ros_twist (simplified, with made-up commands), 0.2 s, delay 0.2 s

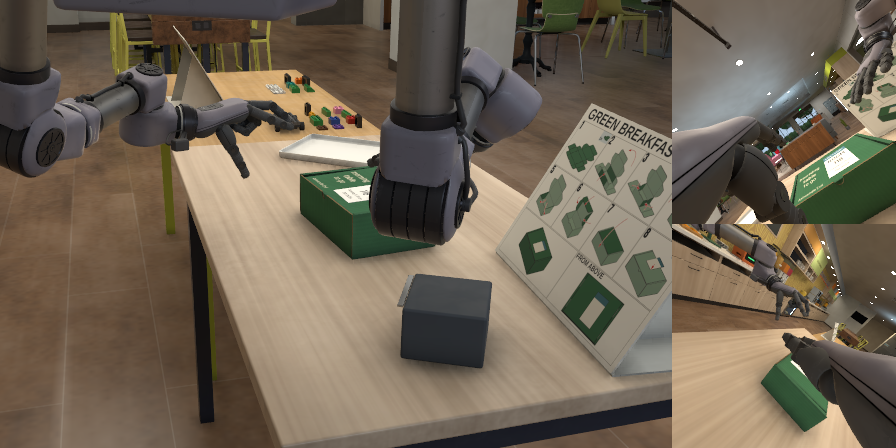R 433 -124 942, 4 19 -98, 49 85 19, 29, tips 56 104 74, 30 143 97, 5 153 102, -20 144 97, -44 120 88. L 542 183 968, 49 -51 -70, -49 50 -71, 96, tips 15 12 123, 26 -103 125, 5 -107 125, -11 -40 66, -27 -38 59. Base. Camera -728 -389 1345, 88 30 -35, 33 -94 1

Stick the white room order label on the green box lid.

right_twist: {linear: {x: -0.166, y: -0.109, z: 0.071}, angular: {x: 0.00, y: 0.00, z: 0.00}}
right_gripper: {position: 0.029}
right_thumb: {thumb_x: 0.000, thumb_y: 0.000, thumb_z: 0.000}
right_index: {index_x: 0.000, index_y: 0.000, index_z: 0.000}
right_middle: {middle_x: 0.000, middle_y: 0.000, middle_z: 0.000}
right_ring: {ring_x: 0.000, ring_y: 0.000, ring_z: 0.000}
right_little: {little_x: 0.000, little_y: 0.000, little_z: 0.000}
left_twist: {linear: {x: -0.166, y: 0.107, z: 0.073}, angular: {x: 0.00, y: 0.00, z: 0.00}}
left_gripper: {position: 0.096}
left_thumb: {thumb_x: 0.000, thumb_y: 0.000, thumb_z: 0.000}
left_index: {index_x: 0.000, index_y: 0.000, index_z: 0.000}
left_middle: {middle_x: 0.000, middle_y: 0.000, middle_z: 0.000}
left_ring: {ring_x: 0.000, ring_y: 0.000, ring_z: 0.000}
left_little: {little_x: 0.000, little_y: 0.000, little_z: 0.000}
cmd_vel: {linear: {x: 0.000, y: 0.000}, angular: {z: 0.00}}
